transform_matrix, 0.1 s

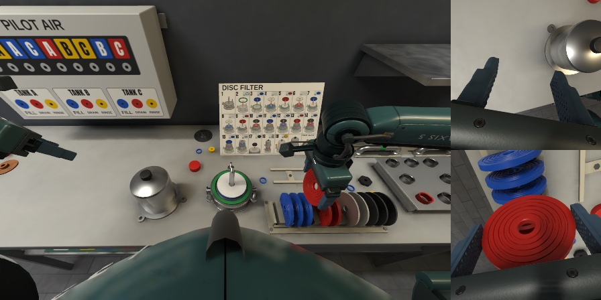R 337 -234 182, 1 -16 -99, 100 0 1, 97. L 379 398 271, 38 -17 -91, -42 -91 0, 61. Base. Head 0 47. Camera 109 0 561, 68 0 -73, 0 -100 0
right matrix: 0.005 1.000 0.012 0.337 0.987 -0.003 -0.159 -0.234 -0.159 0.012 -0.987 0.182; gripper: 0.097
left matrix: 0.822 -0.424 0.380 0.379 -0.386 -0.906 -0.175 0.398 0.418 -0.003 -0.908 0.271; gripper: 0.061
base: 0.000 0.000 0.000
head: -0.001 0.818

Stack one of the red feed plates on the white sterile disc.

right matrix: -0.004 1.000 0.012 0.351 0.996 0.003 0.085 -0.196 0.085 0.012 -0.996 0.196; gripper: 0.088
left matrix: 0.823 -0.423 0.380 0.379 -0.386 -0.906 -0.175 0.398 0.418 -0.002 -0.908 0.271
